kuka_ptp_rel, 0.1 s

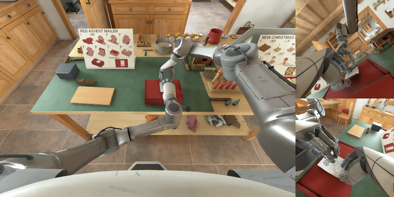R joints 77 31 -105 38 -35 76 100, 667 -135 862, -32 -20 -93, -7 98 -18, 20, tips 16 33 134, 25 69 136, 7 67 135, -11 67 130. L joints 29 -1 -65 84 -52 -78 82, 598 -126 878, 66 3 -75, -75 -4 -66, 35, tips 14 -22 133, 24 -73 135, 7 -74 135, -11 -71 131. Torso joints 740. Base. Head 0 54. Camera 125 -1 1428, 58 0 -81, 0 -100 0

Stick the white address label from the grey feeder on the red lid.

R: PTP_REL {A1 0.04, A2 0.07, A3 0.01, A4 0.12, A5 -0.01, A6 -0.02, A7 0.04}
R: GRIP(23.0)
R: SET_ring({ring_x -0.2, ring_y 1.4, ring_z 1.1})
L: PTP_REL {A1 1.38, A2 0.05, A3 0.19, A4 0.93, A5 4.43, A6 -1.77, A7 -1.59}
L: GRIP(46.5)
